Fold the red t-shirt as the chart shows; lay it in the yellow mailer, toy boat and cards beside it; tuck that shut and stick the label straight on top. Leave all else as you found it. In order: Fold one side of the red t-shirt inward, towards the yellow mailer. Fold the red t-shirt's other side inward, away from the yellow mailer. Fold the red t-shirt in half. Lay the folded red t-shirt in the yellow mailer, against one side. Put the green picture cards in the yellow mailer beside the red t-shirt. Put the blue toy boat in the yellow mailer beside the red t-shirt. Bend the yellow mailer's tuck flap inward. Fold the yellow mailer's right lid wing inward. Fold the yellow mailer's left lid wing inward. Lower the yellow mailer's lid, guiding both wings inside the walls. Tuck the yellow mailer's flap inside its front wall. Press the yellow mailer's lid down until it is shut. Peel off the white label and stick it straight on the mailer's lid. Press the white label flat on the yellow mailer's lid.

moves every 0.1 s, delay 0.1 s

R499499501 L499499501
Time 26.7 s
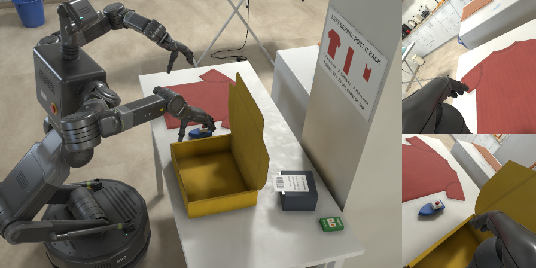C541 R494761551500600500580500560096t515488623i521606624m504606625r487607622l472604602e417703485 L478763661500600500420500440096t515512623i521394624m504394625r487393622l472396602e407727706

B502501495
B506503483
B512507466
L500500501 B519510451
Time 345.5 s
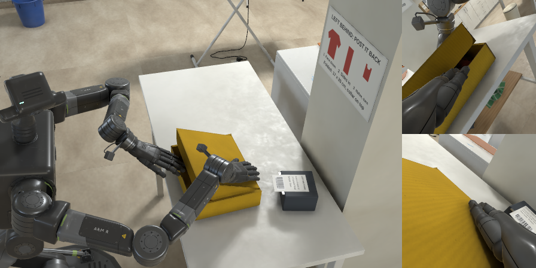C541 R524786513486597518578499562029t555604574i527643597m504653602r483644598l461623585e466755427 L459784519514599498403514519029t556396575i527357597m504347602r480355598l460377585e419755602

L498507500r501498498
L498506499r502499498
hold
Lr501498498
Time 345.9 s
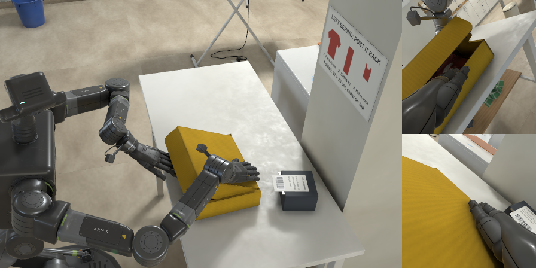C541 R524786513486597518578499562029t555604574i527643597m504653602r483644598l461623585e465755427 L459786519514599497403514519029t556396575i527357597m504347602r482357600l460377586e418756602

Lr500498497
hold
hold
L490496498
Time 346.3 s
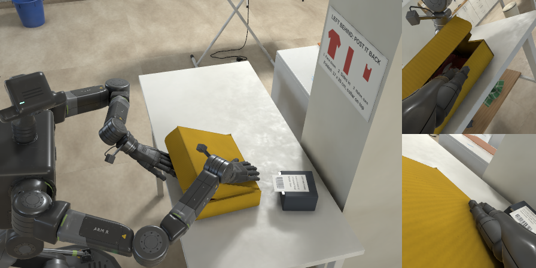C541 R524786513486597518578499562029t555604574i527643597m504653602r483644598l461623585e465755427 L459786519514599497403514519029t556396575i527357597m504347602r482357600l460377586e418756602

Ri499492508 L480493495
L475490493r500497497
L476489493
L479485493r500497497
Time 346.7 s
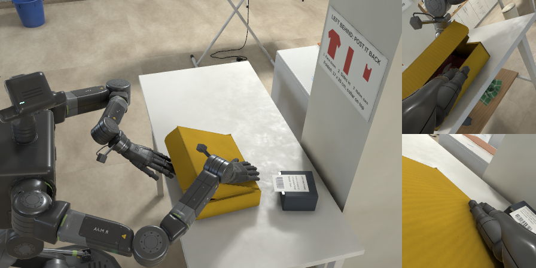C541 R524786513486597518578499562029t555604574i527643597m504653602r483644598l461623585e465755427 L452784517514599497403514519029t556396575i527357597m504347602r482356599l460377586e420756601

L483481495r500498497
Ri499493508 L488477496e509483494
L493475498
L500474500r500499498
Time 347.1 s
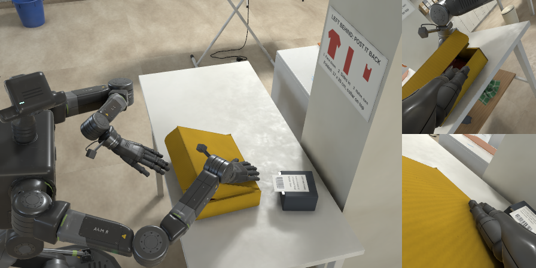C541 R524786513486597518578499562029t555604574i527643597m504653602r483644598l461623585e465755427 L446775515514599497403514519029t556396575i527357597m504347602r482356599l460377586e424750597

R497504500 L506477502
Ri499494507 L512480504
L514484505
Ri499494507 L514491505r500497497
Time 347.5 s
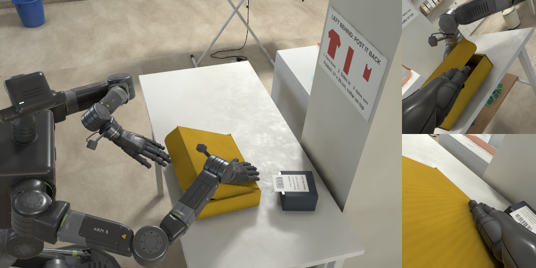C541 R524786513487597518578499562030t555604574i527644597m504653602r483644598l461623585e465755427 L450767516513599497403514519029t556396575i527357597m504347602r483357601l460377586e424745598

Ri499493508 L514497505
L512503504
L509505503r500498497
Ri500493507 L505506502r500499498
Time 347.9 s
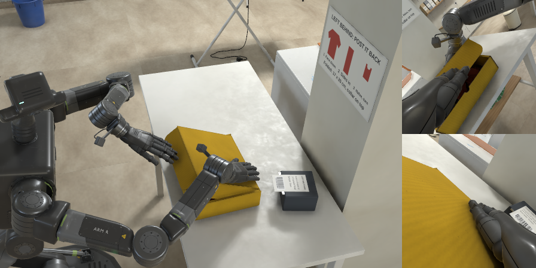C541 R524786513487597518578499562030t555604574i526644597m504653602r483644598l461623585e465755427 L455768518513599497403514519029t556396575i527357597m504347602r483355597l460377586e423746600

Ri500493507 L503507501m500499500r500500499
Ri500493506 L503507501m500499500r500501501
Ri500494506 L504507501
Ri500494505 L505507502m500501501
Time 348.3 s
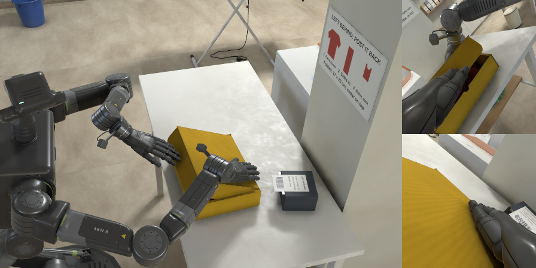C541 R524786513487597518578499562029t555604574i526643598m504653602r483644598l461623585e465755427 L456770518514599497403515519030t556396575i527357597m504346601r483355597l460377586e422748600

Ri500494505 L505507502
Ri500495504 L505507502
Ri501496503 L506507502m500502502
Ri501496502 L506507502m500501501
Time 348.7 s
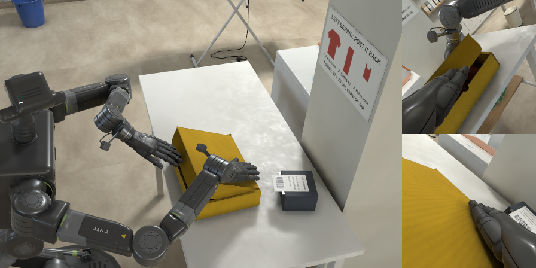C541 R524786513487597518578499562029t555604574i526643598m504653602r483644598l461623585e465755427 L458773519515599497403515519029t556396575i527357597m504347602r483355597l460377586e421750601

Ri501497501 L506506502r499501501
Ri501498501 L504504501m500499499
Ri501496502 Lr497501501
Rt500500501
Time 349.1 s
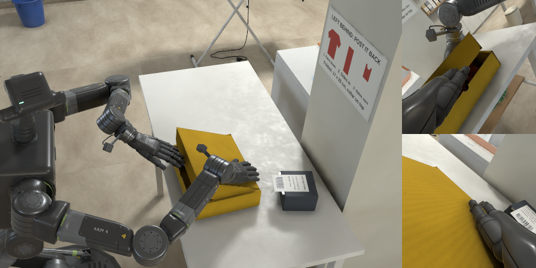C541 R524787513486597517578500562030t556604574i527644595m504653602r483644598l461623585e465755427 L460774519515599498403515519029t556396575i527357597m504347602r484356598l460377586e420751602

Ri501496504l499499501
hold
Rt500499501i501497505 Lr496499499
hold
R498502500499499500500t500499502i500496506l500499501
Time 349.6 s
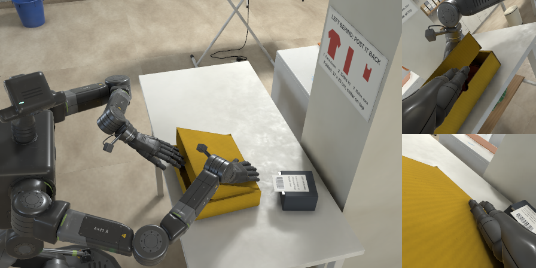C541 R524787513486597517578501562030t556604574i527644595m504653602r483644598l460623585e466755428 L460774519515599498403515519029t556396575i527357597m504346602r484356598l460377586e420751602

R498504500500499498500 Lr496499499
R498505500500499497500i501496504l500499502 L501501501r496499498
R498507500500500497500i501495505l500501500 Lr495499498
R498507500500500497500i501495505 L501502501
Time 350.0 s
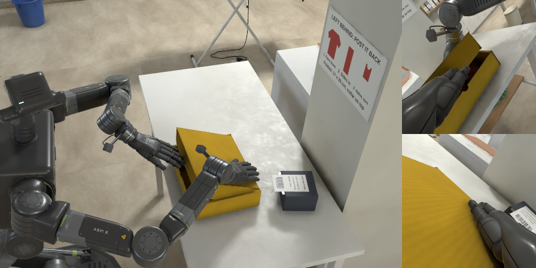C541 R524787513488598518578498562030t556604574i526644596m504653602r483644598l460622586e465755427 L460774519515599498403515519029t556396575i527357597m504346602r483356598l460377586e420751602

R498508499500499497500t501499501i501497504l500499500 L500503500
R498508499499499497500i501497504l501498503 L500504500
R498508499499499498500i501496505l501498501 L500505500
R498508500499499498500t500499502l500500499 L499506501r496498497
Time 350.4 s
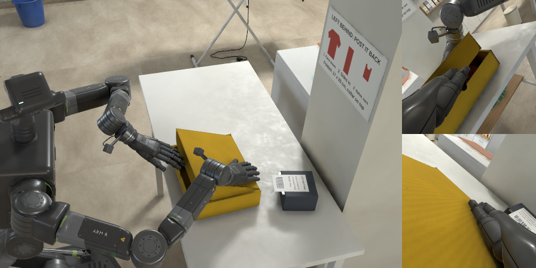C541 R525788513494598520578492562029t556604574i527643597m504653602r483644598l460623586e464757425 L459776519514599498403515519029t556396575i527357597m504346602r482356598l460377586e420752602

R498509500500499498500 L499507501
R497510500500500498500 L499507501r496498498
R497510500500500498500 L500506500r496499499
R498510499499500498500t501499501l500500499 L500506501
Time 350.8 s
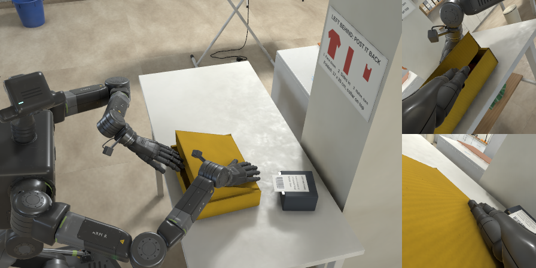C541 R526788513499598522577487562029t556604574i527642598m504653602r483644598l460623586e464758423 L459778519515599498403515520029t556396575i527357597m504346602r482355597l460377586e420754602

R498510499499499498500i500497503l500501498 L500507501
R498510500499499498500l500501498 L500507501e499501502
R498510500500500498500i500498503l500500498 L500507501
R498510500500500498500t500499501i500498503l500500498 L501506501
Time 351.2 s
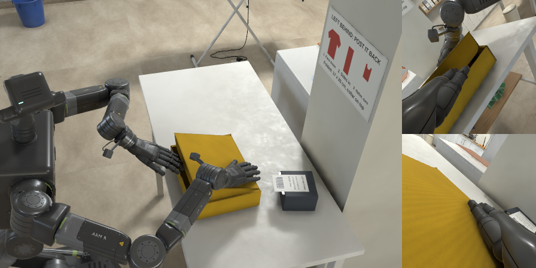C541 R526789513503597523576483562029t557604574i527643598m504653602r483644598l460623585e463760422 L458781519514599498403515520029t556396575i527357597m504346602r482355598l460377586e419755602

R498510500499500498500i500498503l500501497 L501506501
R498509500499500499500t499499501i500498502l500501496 L501505501
hold
Rt499499501i500497503l499502495 L501500501r496498497
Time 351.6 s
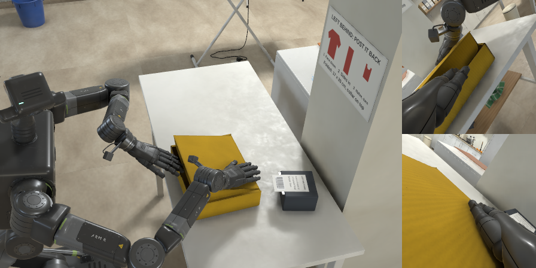C541 R526790513508597524576479561030t555604574i527644596m504653602r483644598l460624584e463761421 L458784519514599498403515520029t556396575i527357597m504346602r482356598l460377586e419756602

Rt503498501i500497503l500499501
Rt504498501i500496504l500501501 Lr497497497
R497508499t505498501i500497502
Ri500496503l500499502
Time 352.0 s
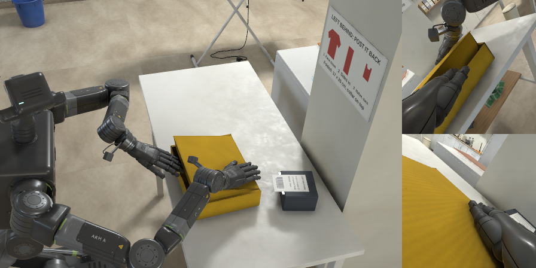C541 R527790513508597525576478561031t556603574i527644597m504653602r483644598l460625583e462761421 L458784519514599498403514519029t556396575i527357597m504346602r482356598l460377586e419756602

Ri500497502 Lr497497496
Rt501500501i500496503l500498502 Lr497496495
Rt499500501i500498501 L501499501
R498509499497499500500t497501501i500498501 L501500501
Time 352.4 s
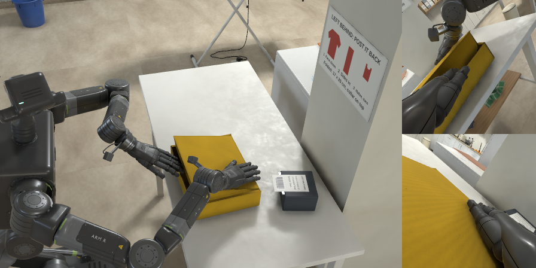C541 R526790514508596525576478561031t559603574i527644597m504653602r483644598l460623585e462761421 L458784519514599498403514519029t556396575i527357597m504346602r482355598l460377586e419756602

R498510499498499499500t496501501i500499499 Lr497496494
R499510499498499498500t497501501i500499499 L501501501r497497495
R499511499499500498500t497500501i501501497 L501501501r497497495
R499511499499500498500t499500501i501500497 L501501501r497498496
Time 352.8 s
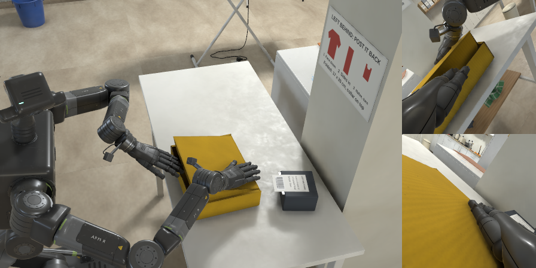C541 R527791514511596526575475561030t556604574i526644596m504653602r483644598l460623585e462762421 L458784519514599498403514519029t556396575i527357597m504346602r482355597l460377586e419756602

R499511499498500498500t496501501i502502495 L501500501
R500510499499500498500t493501502i502502495 L501499501r497498497
R500510499499500497500t496500502i500500501 L500499500
R500510499499500497500t499499502i500500502 Lr497496495
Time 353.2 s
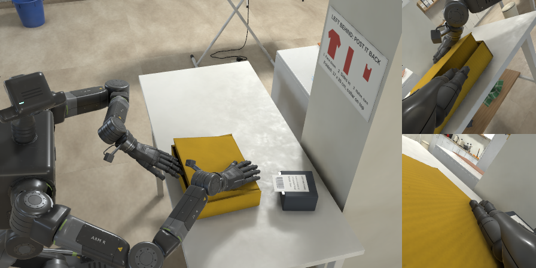C541 R527792514515595527574471561029t552605574i528646592m504653602r483644598l460623585e461764420 L458786519513599497403513519029t556396575i527357597m505348603r482358599l460377586e418757602

R499510500499500497500t502498502i499498504 Lr497495495
Rt502498502i499498503 L501498501
Rt503498502
Rt503497502 Lm499498498r498494494
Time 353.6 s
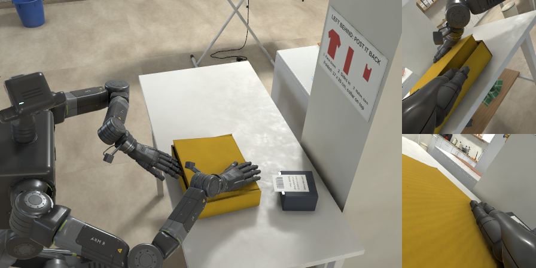C541 R528792514517595527573469561029t553605574i527644596m504653602r483644598l460623585e461764419 L458786519513599497403513519029t556396575i527357597m505348603r482359601l460377586e418757602

Rt503497502i500499501
Lm499498497r498493493
Lr498492490
Rt505497503i500499501 Lm499498497
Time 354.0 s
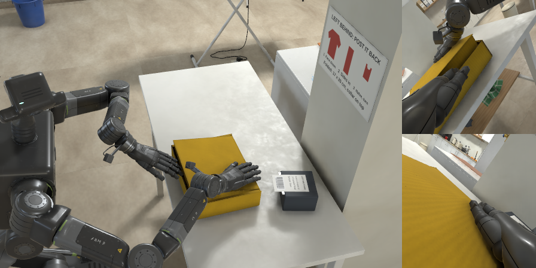C541 R528792514517595528574470560029t554604574i527644596m504653602r483644598l460623585e461764419 L458786519513599497403513519029t556396575i527357597m505347602r482358601l460377586e418757602

Lm499498498r499492491
Lm499499499r499491489
R498506499t503497502 L499496500m499499499r499491489
R497502499497499502500 L493494498r498491488
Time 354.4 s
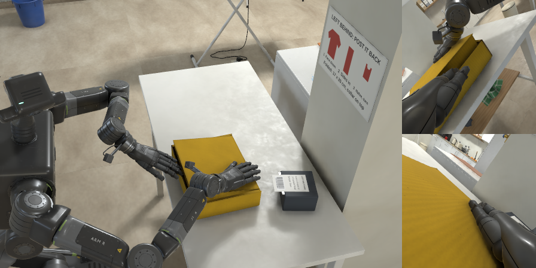C541 R528792514517595527574469560029t555604574i526644596m504653602r483644598l460623585e461765419 L457786519513599497403513519030t556396575i527357597m504346601r483356599l460377586e418757602

R497496498498499504500 L489491496500500500500
R496489497499498505500t502498502 L487486496500500501500m500501501r497495492
R496481493501498506500t505497502e503486496 L489480497501500503500r498497495
R497472489502497506500t501500501 L492475498501499505500r501503504
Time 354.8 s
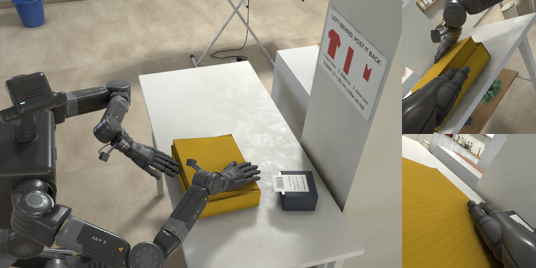C541 R527789513509596527575475562032t558602576i527643597m504653602r483644598l460623585e462761419 L453782518511599498402511519029t556396575i527357597m504346601r480349590l460377586e421755600

R498468485503497507500t498502499 L496472500501499506500r502505507
R499470482504497507500t496503498 L500473501501499506500
R499471479504497508500 L505476503501500506500r501504505
R499473475504496510500 L511481504501500507500
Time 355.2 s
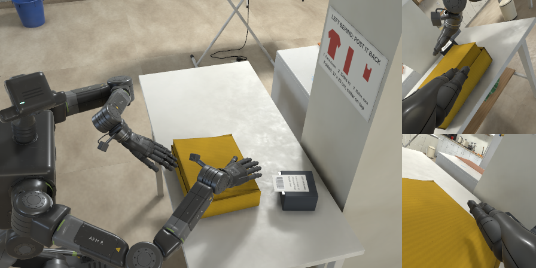C541 R526777506499595532574480564029t556604575i527643597m504653602r483644598l460623585e462756415 L453771518503600499402503518029t556396575i527357597m504347602r482354596l460377586e424748598

R499474472504495511500 L514485505501499507500r500501501
R500476469504495511500 L516487505501499506500
R500477469504495511500 L516491505501499506500
R499479470505495511500 L514494504501499506500
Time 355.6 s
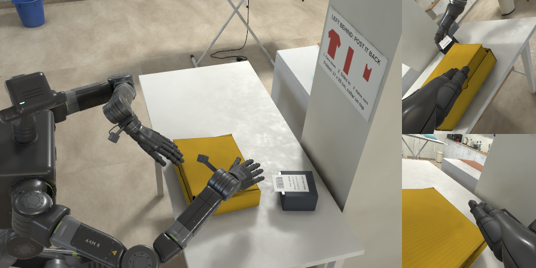C541 R525768494483592536572487568029t555604575i527643597m504653602r483644598l460623585e461752411 L459766520494600501402494517029t556396575i527357597m504347602r482355598l460377586e425744597

R498481472505495511500 L510498504501499505500e502494498
R498483473504496511500 L506503503501500504500
R498484475504497511500 L504506502
R498486476504497511500 L504508502500500502500
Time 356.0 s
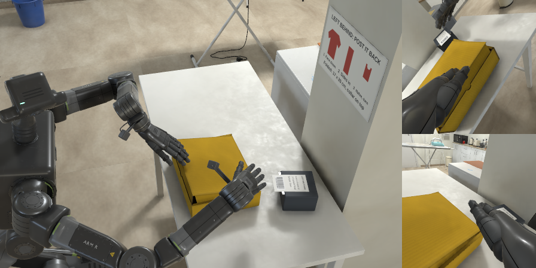C541 R524762485469586540570492571029t555604575i527643597m504653602r483644598l460623585e461750410 L462767521487599502402487516029t556396575i527357597m504347602r482355598l460377586e426743596

R498489481503498509500 L503506502
R498494490502499505500
hold
hold
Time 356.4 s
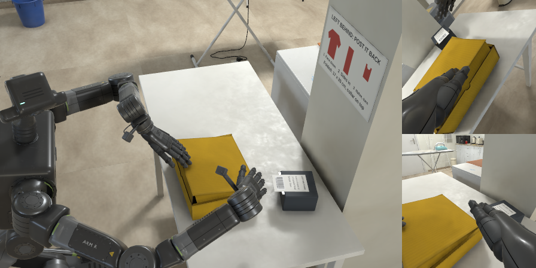C541 R524758478459581543569496572029t555604575i527643597m504653602r483644598l460623585e461749409 L463769521486599502402486516029t556396575i527357597m504347602r482355598l460377586e426744596

hold
R499499501
hold
R499499502
hold
R499499502
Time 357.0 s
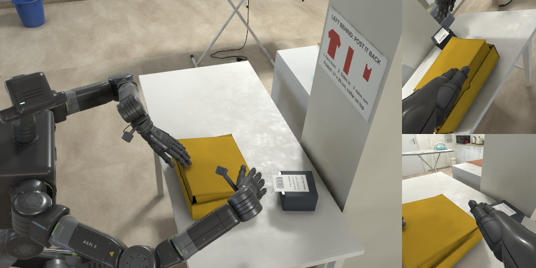C541 R524758479460581543569496572029t555604575i527643597m504653602r483644598l460623585e461749410 L463769521486599502402486516029t556396575i527357597m504347602r482355598l460377586e426744596

hold
hold
L499503500
L498506500
L498508501
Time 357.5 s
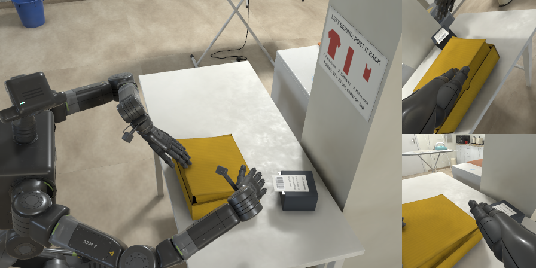C541 R524759479460581543569496572029t555604575i527643597m504653602r483644598l460623585e462749410 L463770521486599502402486516029t556396575i527357597m504347601r482355598l460377586e426745596

L499507501m501500501
L499508501
L499508501
L499508501m500502502
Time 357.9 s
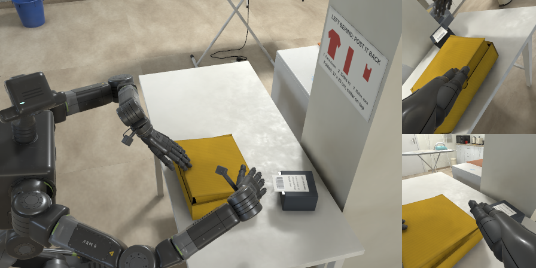C541 R524759479460581543569496572029t555604575i527643597m504653602r483644598l460623585e462749410 L463773521487599502402487516030t556396575i527357597m505345601r482355598l460377586e425747597

L499508500m500502502
L498508500
L498507501
L498506501
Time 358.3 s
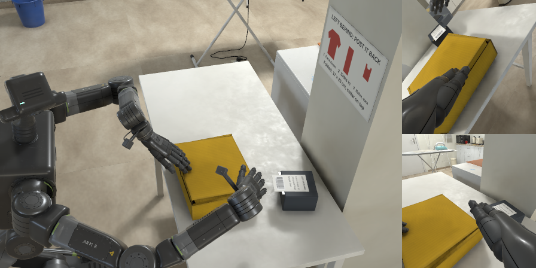C541 R524759479460581543569496572029t555604575i527643597m504653602r483644598l460623585e462749410 L463776521487599502402487516030t556396575i527357597m505346601r482355598l460377586e425749597

L498505501m500502502
L498505500
L499506501
L499506501m499503503
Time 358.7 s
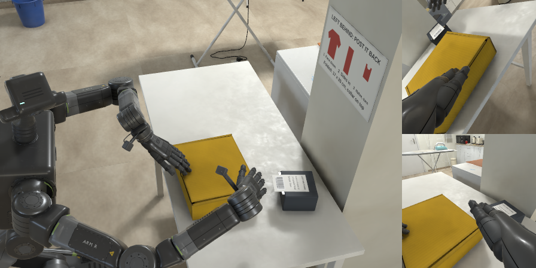C541 R524759479460581543569496572029t555604575i527643597m504653602r483644598l460623585e462749410 L463778521487599502402487516030t556396575i527357597m505346600r482355598l460377586e424750597

L499505501
L498505500m499503504
L499505500
L499505501m500504504
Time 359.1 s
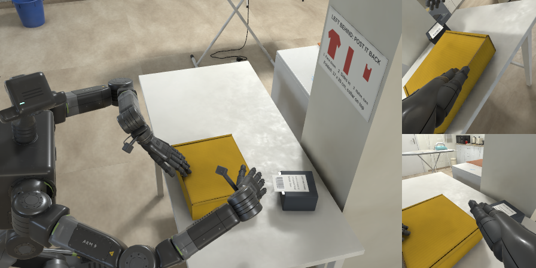C541 R524759479460581543569496572029t555604575i527643597m504653602r483644598l460623585e462749410 L463781521487599502402487516030t556396575i527357597m504345600r482355598l460377586e424751597

L499505501m500504505
Lm500504505
Lm500505506
Lm500505506
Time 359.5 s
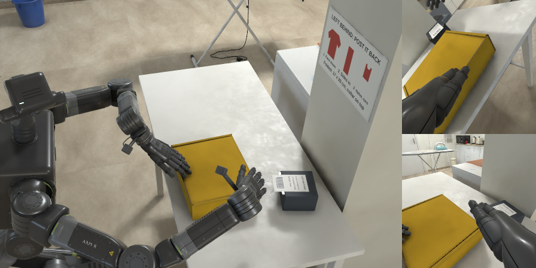C541 R524758479460581543569496572029t555604575i527643597m504653602r483644598l460623585e462749410 L463781521489599502402489516030t556396575i527357597m504345600r482355598l460377586e423752598

Lm500506506
hold
Lm500506506
Lm500506507
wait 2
L497502500m500507508
L495502500
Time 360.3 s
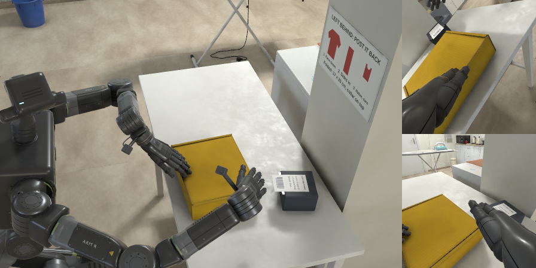C541 R524759479460581543569496572029t555604575i527643597m504653602r483644598l460623585e462749410 L463781521489599501402489516030t556396575i527357597m504345600r482355598l460377586e423752598

L494502500m500508508
L493502499m500508509
L493502499m501509510
L492502499m501510511
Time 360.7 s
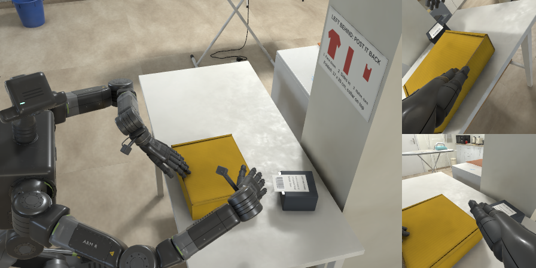C541 R524759479460581543569496572029t555604575i527643597m504653602r483644598l460623585e462749410 L461781520489599502402489516031t556396575i527357597m503344599r482355598l460377586e423752598

L492502499
L493502499m502511511
L494502499m502511512
Lm502512512
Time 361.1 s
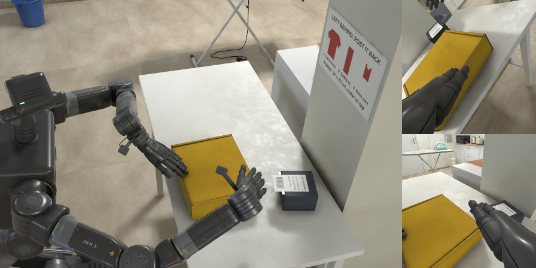C541 R524759479460581543569496572029t555604575i527643597m504653602r483644598l460623585e462749410 L460781520489599502402489516030t556396575i527357596m503345600r482355598l460377586e423752598

hold
Lm503512512
Lm503512512
L497501501m503512512
L497498501
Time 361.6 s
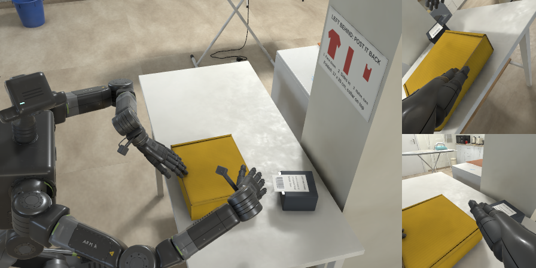C541 R524759479460581543569496572029t555604575i527643597m504653602r483644598l460623585e462749410 L460781520489599502402489516030t556396575i527357596m503346600r482355598l460377586e423752598

L497494501m503513513
L497493501m502511511
L497490504500501502500
L495487508500501500500m500508507
